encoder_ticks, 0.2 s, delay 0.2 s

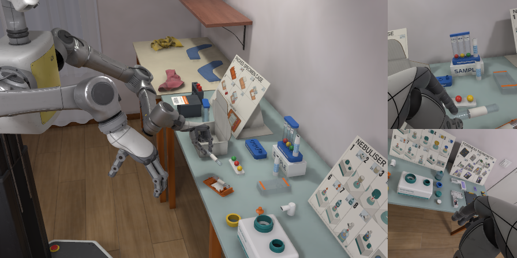R joints 63 111 -59 130 85 -65 58, 496 -480 383, -17 5 -98, 95 -26 -17, 104, tips 9 -10 133, 25 112 135, 6 113 135, -11 113 131. L joints 46 38 -74 107 1 -83 128, 670 98 111, 38 -28 -88, -79 -59 -16, 2, tips 16 -37 134, 17 -62 135, 7 -49 68, -11 -46 60. Torso joints 793. Base. Camera 658 -1283 965, -3 88 -48, 100 3 0
2764,3313,1376,3530,3013,1304,2706,104,9,-10,133,25,112,135,6,113,135,-11,113,131,2572,2478,1207,3263,2056,1109,3507,2,16,-37,134,17,-62,135,7,-49,68,-11,-46,60,793,0,0,2048

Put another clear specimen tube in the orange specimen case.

2765,3313,1376,3531,3014,1303,2706,104,9,-10,133,25,112,135,7,113,135,-11,113,131,2546,2377,1189,3152,1970,1160,3601,0,19,-55,127,21,-42,128,7,-48,69,-11,-46,60,792,0,0,2048
